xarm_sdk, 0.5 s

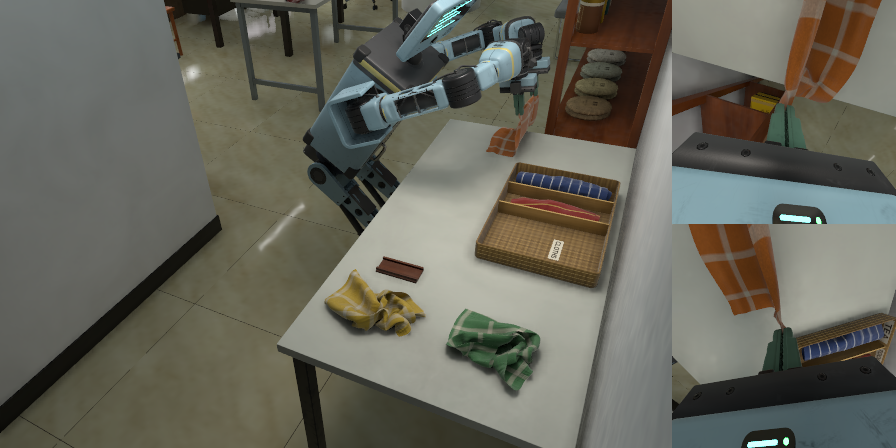R 513 62 978, 19 -4 -98, 98 1 19, 2. L 518 276 957, 20 -6 -98, -98 0 -20, 2. Base. Camera 811 -1714 1825, -41 69 -60, 88 47 -7
right.set_servo_cartesian([512.9, 62.2, 977.6, 169.2, 2.4, 90.0])
right.set_gripper_position(13)
left.set_servo_cartesian([518.0, 276.3, 956.8, -168.4, -3.5, -90.5])
left.set_gripper_position(15)
base.move(0.0, 0.0, 0.0)

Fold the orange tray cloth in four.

right.set_servo_cartesian([531.8, 62.0, 940.0, 168.1, 2.8, 89.9])
right.set_gripper_position(0)
left.set_servo_cartesian([536.5, 275.8, 919.6, -167.9, -2.8, -90.0])
left.set_gripper_position(0)
base.move(0.0, 0.1, 0.0)
